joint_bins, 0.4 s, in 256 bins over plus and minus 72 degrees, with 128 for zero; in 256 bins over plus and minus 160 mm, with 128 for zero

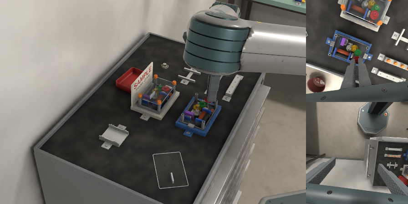R joints -42 137 78 106 -50 101 -116, 471 -225 416, 0 0 -100, 0 100 0, 128. L joints 114 50 -124 132 -89 69 112, 454 253 67, 0 0 -100, 57 -82 0, 8. Torso joints 790. Base. Camera 121 1153 858, 38 -65 -66, -85 -53 3

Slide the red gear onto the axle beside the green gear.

128 128 128 128 128 128 128 255 127 128 128 128 126 127 128 12 128 128 128 128
